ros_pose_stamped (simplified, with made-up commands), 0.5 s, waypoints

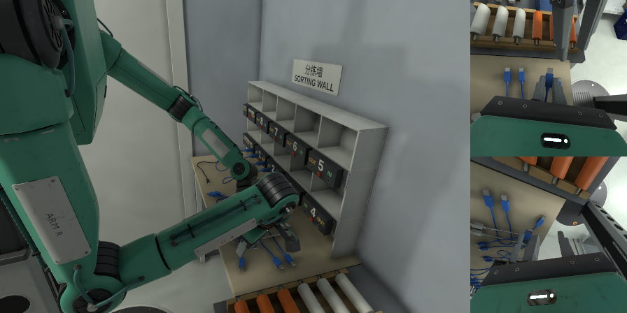R 427 -177 118, -16 32 -93, -89 -45 0, 38. L 469 -123 79, -14 -69 -71, -98 21 -1, 15. Base. Camera 216 -633 605, 33 85 -42, 93 -36 1
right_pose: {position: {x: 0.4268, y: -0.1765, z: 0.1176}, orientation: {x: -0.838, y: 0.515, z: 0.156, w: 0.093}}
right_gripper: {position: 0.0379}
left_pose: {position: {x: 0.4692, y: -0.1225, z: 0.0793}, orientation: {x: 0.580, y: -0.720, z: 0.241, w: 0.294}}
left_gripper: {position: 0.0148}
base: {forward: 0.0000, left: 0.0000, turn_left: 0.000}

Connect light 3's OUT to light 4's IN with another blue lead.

right_pose: {position: {x: 0.4392, y: -0.1499, z: 0.1136}, orientation: {x: -0.678, y: 0.627, z: 0.284, w: 0.260}}
left_pose: {position: {x: 0.4678, y: -0.1157, z: 0.2158}, orientation: {x: 0.589, y: -0.634, z: 0.344, w: 0.364}}
left_gripper: {position: 0.0000}
base: {forward: 0.0001, left: 0.0001, turn_left: 0.000}
